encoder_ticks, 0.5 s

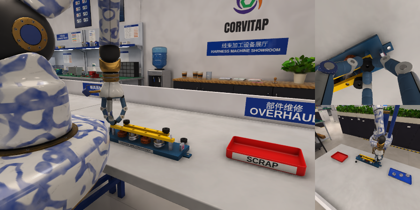R joints 1 33 27 124 -31 29 17, 407 138 895, 0 0 -100, 85 53 0, 19, tips 0 -18 145, 14 9 146, -16 8 146. Torso joints 590. Base. Camera -94 -361 1111, 84 50 -22, 52 -86 0
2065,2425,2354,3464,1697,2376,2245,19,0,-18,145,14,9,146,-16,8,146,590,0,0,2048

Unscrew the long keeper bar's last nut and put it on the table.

2209,2484,2534,3466,1499,2446,1646,4,0,-4,138,-4,-5,134,4,1,135,590,0,0,2048
